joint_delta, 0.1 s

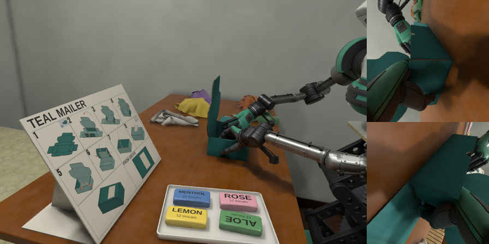R joints 35 46 -52 110 29 -38 -52, 549 -111 24, 81 -15 -57, 5 98 -19, 0, tips 15 41 123, 21 53 125, 4 52 125, -13 49 121, -28 51 110. L joints 33 49 -45 102 86 -31 -91, 539 105 29, 69 -19 -70, 11 98 -15, 7, tips 16 -32 124, 21 -54 123, 4 -54 124, -12 -55 121, -27 -57 109. Torso joints 234. Base. Camera 478 1004 434, 23 -92 -32, -96 -26 5

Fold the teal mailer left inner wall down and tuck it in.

R502496498493497501497500t502534480i499477488m501493496r500498499l500500500 L486490505483538509433502t501500500i500497500m500498500r500497500l500497500 T499 B500500500
